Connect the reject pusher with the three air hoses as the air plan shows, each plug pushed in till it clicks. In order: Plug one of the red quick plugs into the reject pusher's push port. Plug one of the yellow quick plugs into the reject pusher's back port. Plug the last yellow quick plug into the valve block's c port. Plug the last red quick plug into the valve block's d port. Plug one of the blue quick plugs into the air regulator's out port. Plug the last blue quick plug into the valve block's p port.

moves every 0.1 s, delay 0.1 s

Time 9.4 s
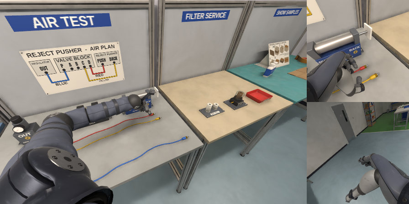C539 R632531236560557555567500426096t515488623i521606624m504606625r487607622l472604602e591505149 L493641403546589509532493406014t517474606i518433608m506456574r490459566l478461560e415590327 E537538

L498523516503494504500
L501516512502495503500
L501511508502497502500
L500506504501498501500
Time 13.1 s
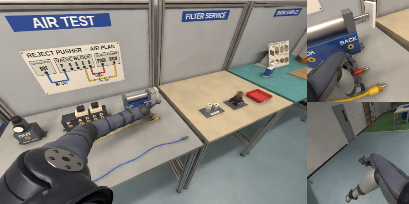C539 R632531236560557555567500426096t515488623i521606624m504606625r487607622l472604602e591505149 L497663414537591518544500410014t517474606i518432608m506456574r490460566l478461560e432604328 E537538

L500501500
Li500505500
Li500505500
L499501500i501505500
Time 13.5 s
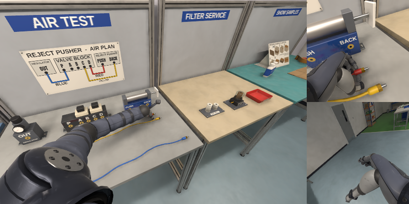C539 R632531236560557555567500426096t515488623i521606624m504606625r487607622l472604602e591505149 L497663414537591518544500410007t517469606i518437608m506457574r490460566l478461560e432604328 E537538

Lt500499500i501505500
Lt500501500i500501500
Lt501494497i501506496m500500498r500499498l501500499
Lt501486493i502512492m500500497r500500497l501500497
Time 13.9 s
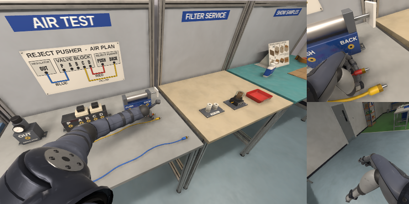C539 R632531236560557555567500426096t515488623i521606624m504606625r487607622l472604602e591505149 L497663414537591518544500410005t517469606i518441608m506457574r490460566l478461560e432604328 E537538

Lt502481490i503517489m500500497
Lt501487494i502512494m500500497r500500497l501500497
Lt501490496i501509497m500500497r500500497l501500497
Lt501492497i501507498m500500497
